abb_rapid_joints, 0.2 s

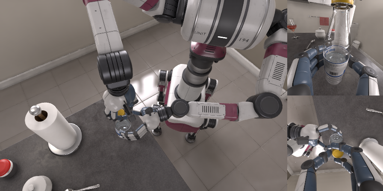R joints 146 38 33 93 -51 -74 76, 536 -311 217, 1 0 -100, 68 -73 0, 30, tips 0 -17 144, 23 -2 139, 0 30 149, -23 2 141. L joints 68 -2 89 81 -5 21 -16, 541 -316 94, 45 -88 -18, -89 -45 0, 52, tips 0 37 144, 23 -31 146, 0 -32 146, -23 -33 146. Torso joints 236. Camera 799 -197 790, -51 -8 -86, -20 98 2
T_ROB_R: MoveAbsJ [145.8,38.5,33.5,93.2,-50.9,-74.3,76.2], vmax, fine, tool0;
T_ROB_R: g_MoveTo 29.6;
T_ROB_R: Set_thumb [0.0,-17.1,143.5];
T_ROB_R: Set_index [23.0,-1.9,139.3];
T_ROB_R: Set_middle [0.0,30.2,148.9];
T_ROB_R: Set_ring [-23.0,2.1,141.4];
T_ROB_L: MoveAbsJ [68.5,-2.0,89.4,80.7,-5.5,21.4,-16.2], vmax, fine, tool0;
T_ROB_L: g_MoveTo 51.6;
T_ROB_L: Set_thumb [0.0,36.9,143.9];
T_ROB_L: Set_index [23.0,-31.0,146.1];
T_ROB_L: Set_middle [0.0,-32.3,146.2];
T_ROB_L: Set_ring [-23.0,-33.2,145.6];
Set_torso [236.0];

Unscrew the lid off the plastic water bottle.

T_ROB_R: MoveAbsJ [145.4,38.3,33.3,92.1,-50.3,-74.8,76.2], vmax, fine, tool0;
T_ROB_R: g_MoveTo 45.4;
T_ROB_R: Set_thumb [0.0,-31.1,144.5];
T_ROB_R: Set_index [23.0,20.1,144.3];
T_ROB_R: Set_middle [0.0,38.2,146.9];
T_ROB_R: Set_ring [-23.0,25.1,145.3];
T_ROB_L: MoveAbsJ [68.2,-2.0,89.3,80.5,-5.8,20.8,-16.3], vmax, fine, tool0;
T_ROB_L: g_MoveTo 36.6;
T_ROB_L: Set_thumb [0.0,0.7,131.2];
T_ROB_L: Set_index [23.0,-10.4,140.4];
T_ROB_L: Set_middle [0.0,-12.0,141.3];
T_ROB_L: Set_ring [-23.0,-12.4,141.0];
